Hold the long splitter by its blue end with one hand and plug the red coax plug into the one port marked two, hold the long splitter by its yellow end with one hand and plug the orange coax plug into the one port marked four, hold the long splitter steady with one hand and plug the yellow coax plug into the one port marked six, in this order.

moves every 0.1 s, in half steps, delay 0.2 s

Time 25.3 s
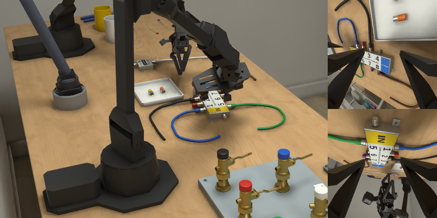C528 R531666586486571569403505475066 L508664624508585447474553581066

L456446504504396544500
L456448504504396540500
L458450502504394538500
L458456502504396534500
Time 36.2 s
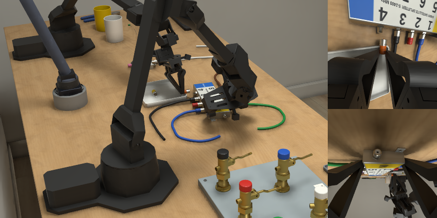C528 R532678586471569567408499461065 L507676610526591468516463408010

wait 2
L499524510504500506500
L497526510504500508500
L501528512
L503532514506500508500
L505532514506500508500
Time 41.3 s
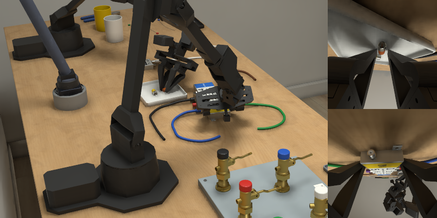C528 R533677587488569572401499485059 L494678620459576449571492431020

R514476507504506494500 L500446494503500484500
R520476507504512494500 L502430492514500469500
R526476509504516494500 L502426492529498449500
R528476509504518494500 L505426490544494430500
R528476507504520494500 L507430490559494413500
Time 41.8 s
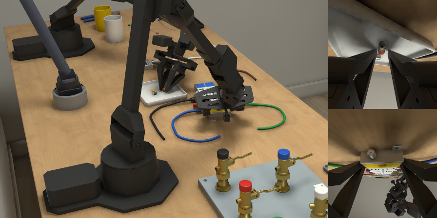C528 R534677587490569572401499487059 L493678621463581454571493430020

R528476507504518494500 L504446492565494407500
R526476507504518494500 L504470492567498411500
R522476507504514494500 L504478492556500425500
L506478492541502442500
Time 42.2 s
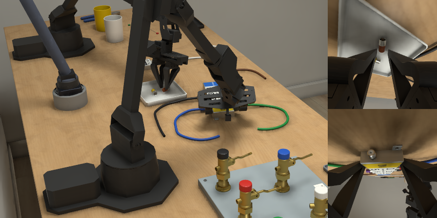C528 R537677587497569572400499496059 L493677621500599487571490430020

L506482492524502461500
L506488494513500479500
hold
hold
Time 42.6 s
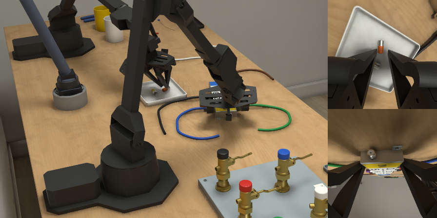C528 R538677588500569573400500500059 L493676621529595509567487427020

hold
hold
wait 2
R506476504504502494510 L501468490492500496500
R506476504504500494500 L497458488490500493500
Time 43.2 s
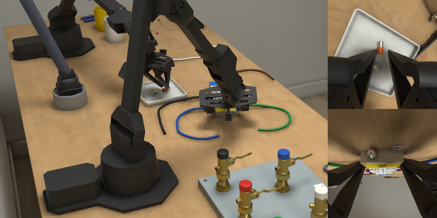C528 R538677588500569573400500500059 L494676621531594512567487427020

R506484504502496496500 L495484490492500496500
R506490504500488498500 L494508494496500498500
R508492504500480498500 L498506496498500498500
R510492505502476498500 L500502496
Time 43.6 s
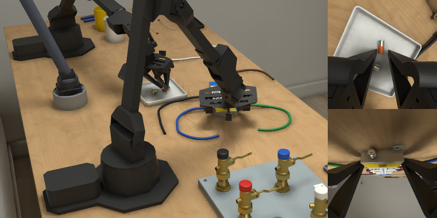C528 R538678588500569572400500500066 L493678621531595511567487427020

R508494502502472498500
R508492502502470498500
R508492502502472498500
R508492502502478498500
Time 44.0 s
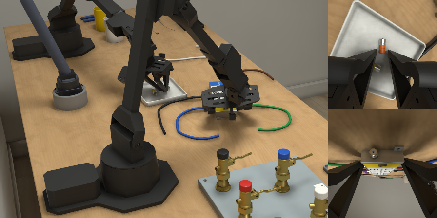C528 R538677588490569571401500487066 L493679621531594511568487427020

R508492504502486498500
hold
hold
L500494496498500500480
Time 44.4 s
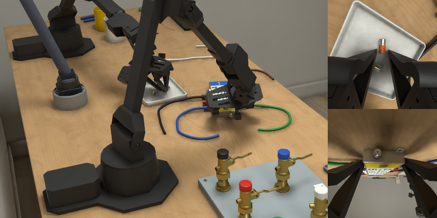C528 R538678588482569570403499476066 L493679621531594511568487427020

hold
hold
L502494496
L504472494496500498500
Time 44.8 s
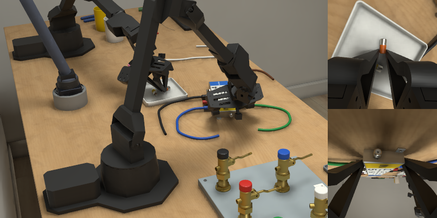C528 R538678588481569570403499475066 L493679621531594511568487427011

L507434488490500493500
L511400487486504491500
L517370485484508491500
L535354484478526491500
L561366481474554491500
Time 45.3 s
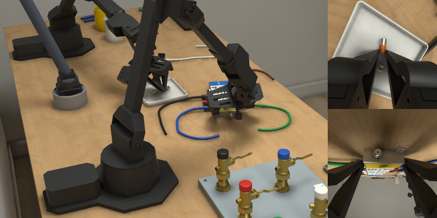C528 R538678588481569570403499475066 L492678621530595511567487427010

L585390481469578488500
L599412477465592482500
L597448481467586478500
L587492485473572481500
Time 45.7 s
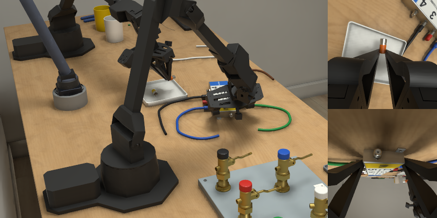C528 R538678588481569570403499475066 L500668618531595494541480411010

L569516490479552485500
L546526494
L524532497494512496500
hold
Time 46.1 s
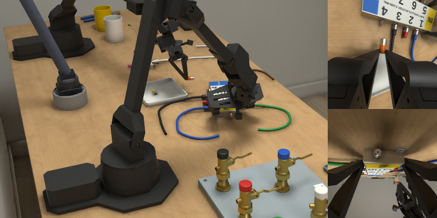C528 R538678588481569570403499475066 L512668616532590469501467406010

hold
L504494498
hold
hold
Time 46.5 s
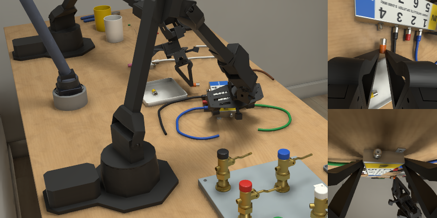C528 R538678588481569570403499475066 L514672616531589468499466406010

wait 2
R506494502502500498497 L502496498
R502494500500500498500 L504502496498498496500
L508514494496496496500
L512520495496494494500
L518514495496494494500
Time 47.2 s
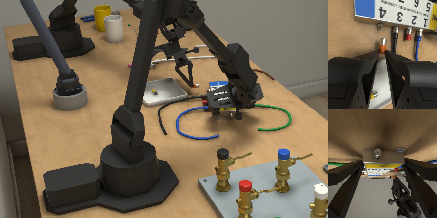C528 R538678588481569570403499475066 L515673616532589468499466406010

L522504497
hold
L518484497
hold
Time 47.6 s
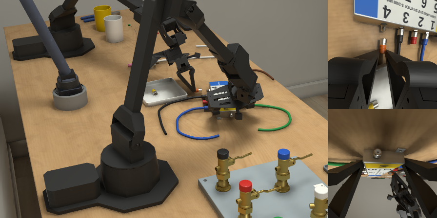C528 R538678588481569570403499475065 L516678616534589468501466406010

hold
hold
hold
hold
